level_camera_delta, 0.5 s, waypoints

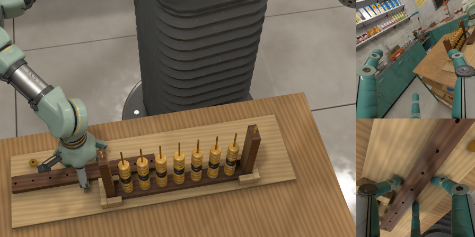R -230 1168 583, 1 100 0, -18 0 98, 73, tips 0 -45 146, 38 22 147, -38 22 146. L 508 873 779, -49 7 -87, -87 4 49, 142, tips 0 82 147, 71 -41 147, -71 -41 147. Camera 2013, 0 85 53, 100 0 0

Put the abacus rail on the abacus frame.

R500501500500500500478t500510500i493495500m509495500 L500500500
